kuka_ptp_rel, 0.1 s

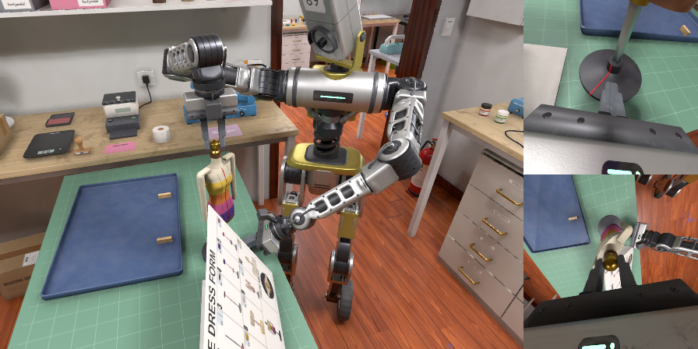R joints 119 48 -94 88 -70 108 -168, 449 -256 373, 0 0 -100, -51 86 0, 25. L joints 80 -5 -127 70 48 4 -137, 441 -206 30, 14 -82 -56, -99 -17 0, 0. Torso joints 468. Base. Camera 1099 15 751, -81 -19 -56, -23 97 0

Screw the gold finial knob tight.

R: PTP_REL {A1 0.23, A2 -0.09, A3 -0.35, A4 -0.24, A5 0.26, A6 0.03, A7 6.30}
R: GRIP(19.9)
L: PTP_REL {A1 -0.03, A2 0.05, A3 0.08, A4 0.05, A5 -0.03, A6 -0.07, A7 -0.06}
